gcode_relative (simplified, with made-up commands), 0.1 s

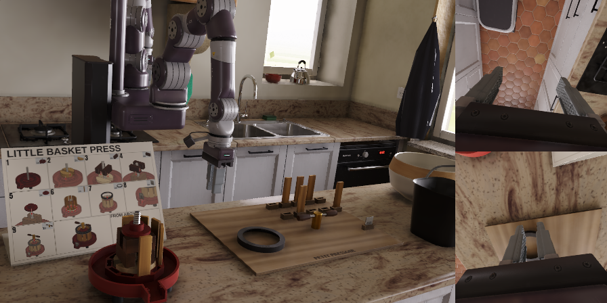R 76 -504 187, -3 -1 -100, 0 100 -1, 22. L 190 415 353, 0 0 -100, 0 100 0, 94. Base. Camera -546 -1574 623, 50 82 -26, 86 -50 10

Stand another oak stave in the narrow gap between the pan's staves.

T1 G91 G1 X23.4 Y4.2 Z0.4 A-0.1 B-1.1 C0.0 S21.7
